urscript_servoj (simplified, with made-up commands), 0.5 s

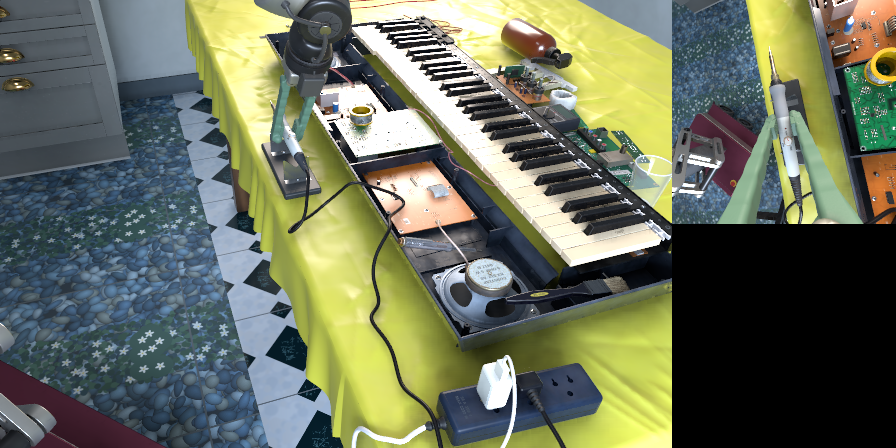R joints -53 65 -7 57 31 67 81, 394 569 75, -35 18 -92, 71 70 -13, 15. Torso joints 168. Camera 839 -168 584, -33 70 -64, 90 44 1
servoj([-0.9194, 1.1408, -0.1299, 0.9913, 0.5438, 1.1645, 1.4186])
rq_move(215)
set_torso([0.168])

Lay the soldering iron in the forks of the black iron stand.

servoj([-0.9082, 1.1855, -0.1194, 0.9672, 0.5506, 1.1504, 1.4038])
rq_move(255)
